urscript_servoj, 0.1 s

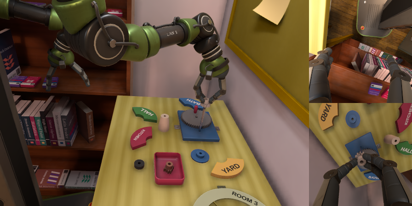R joints -26 16 77 -36 -75 -114, 568 -47 960, 0 0 -100, -81 58 0, 10, tips 0 -13 145, 12 13 146, -12 14 146. L joints 0 -46 121 0 -109 0, 107 221 913, 10 0 -100, -100 0 -10, 126, tips 0 75 145, 12 -74 147, -12 -74 147. Torso joints 815. Camera 174 -642 1339, 28 81 -51, 96 -28 7
servoj([-0.4614, 0.2716, 1.3439, -0.6290, -1.3020, -1.9824]) # right
rq_move(235) # right
set_thumb([0.000, -0.013, 0.145]) # right
set_index([0.012, 0.013, 0.146]) # right
set_middle([-0.012, 0.014, 0.146]) # right
servoj([0.0049, -0.8069, 2.1054, -0.0024, -1.8994, -0.0063]) # left
rq_move(0) # left
set_thumb([0.000, 0.075, 0.145]) # left
set_index([0.012, -0.074, 0.147]) # left
set_middle([-0.012, -0.074, 0.147]) # left
set_torso([0.815])

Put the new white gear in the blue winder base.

servoj([-0.4613, 0.2720, 1.3238, -0.6322, -1.2860, -1.9708]) # right
rq_move(255) # right
set_thumb([0.000, -0.004, 0.141]) # right
set_index([0.012, 0.006, 0.144]) # right
set_middle([-0.012, 0.005, 0.143]) # right
